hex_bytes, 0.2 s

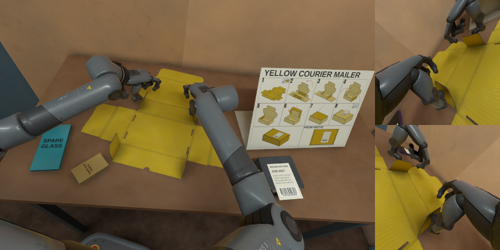R 82 586 541, -7 98 20, -36 -21 91, 30, tips 18 15 108, 27 78 109, 6 44 75, -13 40 67. L -94 587 579, 15 98 15, -71 21 -67, 31, tips 18 -13 109, 27 -78 109, 6 -44 75, -13 -40 66. Base. Camera 654, 9 80 60, 99 -11 0

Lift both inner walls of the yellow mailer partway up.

7106E966E85B825766B228008008008008008008008008008008008007149116677B38128A9B127F47F77F4800800800800800800800800800800800800
